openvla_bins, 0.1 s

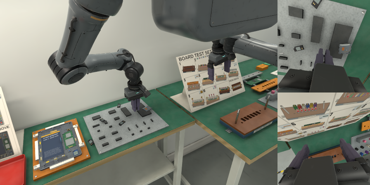R 416 -97 959, 23 79 57, 87 -43 24, 94. L -16 78 950, 2 83 56, 88 -28 38, 8. Base. Camera 587, -6 -87 -49

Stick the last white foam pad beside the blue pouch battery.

128 128 128 128 128 128 255 111 135 117 130 127 129 22 128 128 128
